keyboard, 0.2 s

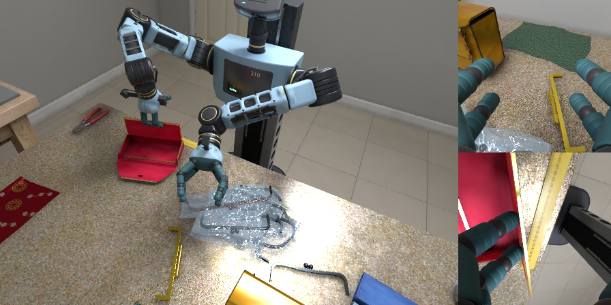R -213 618 813, 5 96 29, 17 -29 94, 96, tips 18 -20 132, 19 92 115, -19 92 115, -19 -19 132. L -39 562 443, -10 31 -95, -99 1 11, 70, tips 19 43 131, 19 -43 131, -19 -43 131, -19 43 131. Camera 738, 4 68 73, 100 -5 0

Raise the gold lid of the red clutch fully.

R> a1 r2 s7 x3 thumb 1 1 -1 ring 0 1 -1 L> x1
